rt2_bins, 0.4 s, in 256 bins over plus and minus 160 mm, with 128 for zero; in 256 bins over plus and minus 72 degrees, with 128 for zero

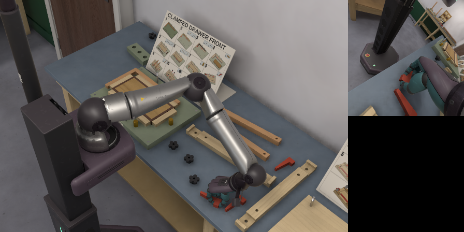R 313 -327 18, 0 0 -100, -42 91 0, 6, tips 15 31 124, 16 60 125, 6 44 68, -9 40 60, -21 39 54. Base. Camera -438 -948 1440, 47 53 -71, 75 -66 0

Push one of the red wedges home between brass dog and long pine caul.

0 129 153 174 128 128 128 255 128 128 128 128 128 128 128 128 125 128 129 127 128 128 126 128 128 128
